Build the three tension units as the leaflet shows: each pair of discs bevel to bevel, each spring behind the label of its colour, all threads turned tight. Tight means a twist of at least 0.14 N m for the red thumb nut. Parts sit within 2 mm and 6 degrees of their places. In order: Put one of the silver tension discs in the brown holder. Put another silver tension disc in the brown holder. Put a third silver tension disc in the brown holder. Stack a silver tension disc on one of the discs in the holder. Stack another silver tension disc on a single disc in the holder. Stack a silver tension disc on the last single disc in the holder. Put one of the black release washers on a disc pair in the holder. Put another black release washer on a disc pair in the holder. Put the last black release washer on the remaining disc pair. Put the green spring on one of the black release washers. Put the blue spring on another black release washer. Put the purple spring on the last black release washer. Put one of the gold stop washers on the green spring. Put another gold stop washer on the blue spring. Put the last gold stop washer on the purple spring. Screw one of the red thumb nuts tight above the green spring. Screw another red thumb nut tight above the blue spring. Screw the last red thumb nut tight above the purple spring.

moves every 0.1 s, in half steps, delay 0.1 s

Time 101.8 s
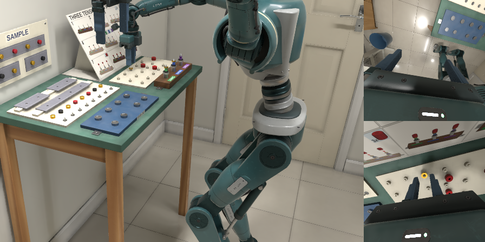C527 R451643662501600500534500594028e519570684 L459569496499600499531501595110e529528472

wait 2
R500512500
R500524500
R500528500
R500520500
R500512500
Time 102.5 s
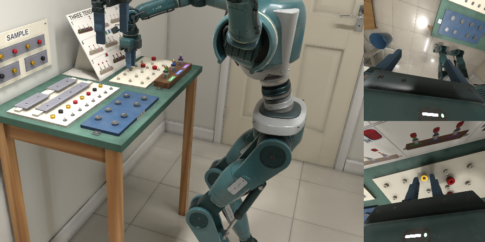C527 R450647662500600500534500594028e519573684 L459569496500600499531501595110e529528472

R500506500
hold
R500500500500500500486
R500500500
hold
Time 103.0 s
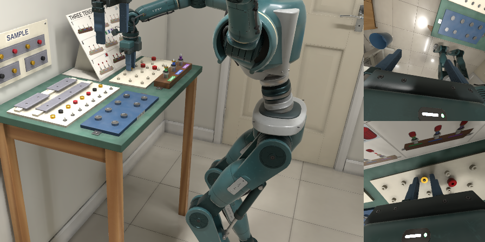C527 R450649662500600500534500594028e519574684 L459569496500600499531501595110e529528472

hold
hold
hold
R500486500500500500496
R504470500
R523450507e522462522
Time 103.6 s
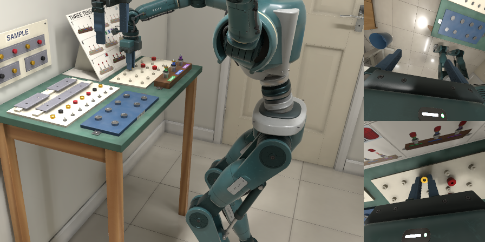C527 R451646662500600500534500594017e519572684 L459569496500600499531501595110e529528472

R551442512
R578450519
R598468523
R606476526
R608476526
